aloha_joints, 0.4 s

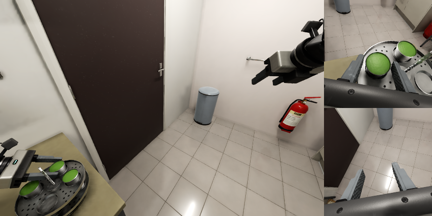R joints 74 78 -39 114 68 -91 -138, 469 -416 406, 69 -18 -70, -26 -97 0, 57. L joints 86 72 -120 76 -14 58 -111, 451 348 113, 25 -80 -55, -96 -30 0, 57. Torso joints 466. Base. Camera 129 -13 542, 84 -12 -53, -14 -99 0
[1.502, 1.263, -2.098, 1.324, -0.236, 1.019, -1.945, 0.52, 1.283, 1.362, -0.686, 1.991, 1.182, -1.593, -2.404, 0.52, 0.466, 0.000, 0.000, 0.000]

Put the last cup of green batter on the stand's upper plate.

[1.553, 1.303, -2.092, 1.369, -0.280, 1.015, -1.881, 0.52, 1.283, 1.363, -0.685, 1.992, 1.183, -1.593, -2.404, 0.52, 0.466, 0.000, 0.000, 0.000]
